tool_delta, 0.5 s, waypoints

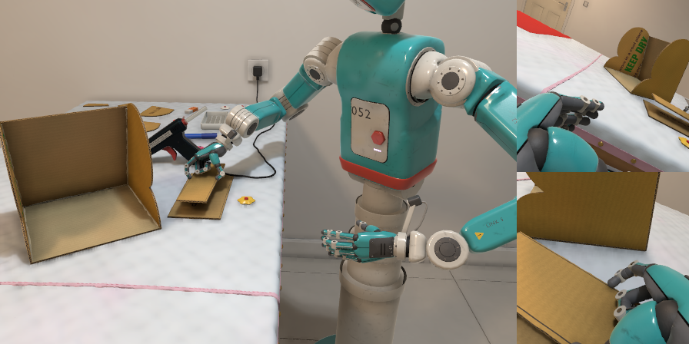R -122 399 874, -4 82 -57, -100 0 7, 36, tips 11 0 74, 10 63 74, 4 29 42, -6 27 37, -14 26 34. L 146 378 626, -51 16 84, 86 2 52, 63, tips 10 8 81, 14 -69 82, 3 -70 83, -8 -70 80, -19 -69 68. Camera 435, 0 40 92, 100 0 0

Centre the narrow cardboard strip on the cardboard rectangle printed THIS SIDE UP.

R484499521501500499485t500509500i500489499m500500500r500500500l500500500 L500500500
